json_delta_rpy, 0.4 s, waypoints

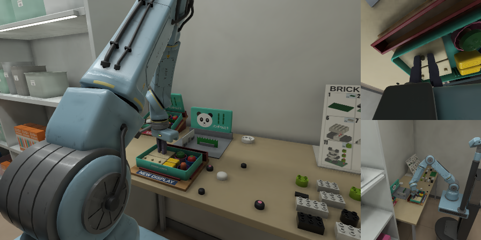R 492 166 44, -1 0 -100, -26 -97 1, 13. Base. Camera -58 -221 367, 84 46 -30, 47 -88 -3

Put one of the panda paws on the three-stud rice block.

{"arm": {"position": {"x": 0.9, "y": 1.0, "z": 8.7}, "rotation": {"roll": 0.0, "pitch": 0.0, "yaw": 0.1}}}
